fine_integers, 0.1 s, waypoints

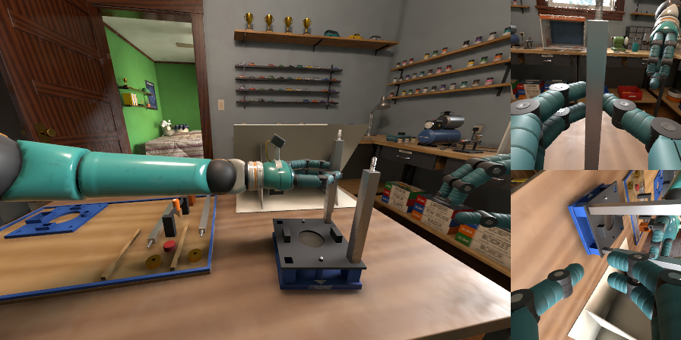R 515 -187 159, 3 81 -59, 2 59 81, 22, tips 0 -20 146, 12 19 146, -12 19 146. L 571 -6 172, 40 -92 1, -92 -40 -1, 9, tips 0 12 144, 12 -14 146, -12 -14 146. Base. Head 19 17. Camera 196 31 286, 90 32 -30, 33 -94 0
51530,-18720,15882,554,27817,14179,2216,0,-2037,14565,1152,1890,14647,-1151,1890,14647,57126,-623,17196,14912,-9865,15125,938,0,1241,14445,1152,-1416,14632,-1151,-1398,14578,0,0,0,3388,3006

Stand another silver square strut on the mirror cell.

51549,-18742,15944,551,27814,14176,2196,0,-2054,14494,1152,1880,14620,-1152,1880,14620,57077,-634,16877,14909,-10051,14929,0,0,-1601,12706,1152,1052,13446,-1151,986,13314,7,-41,-6,3303,3016
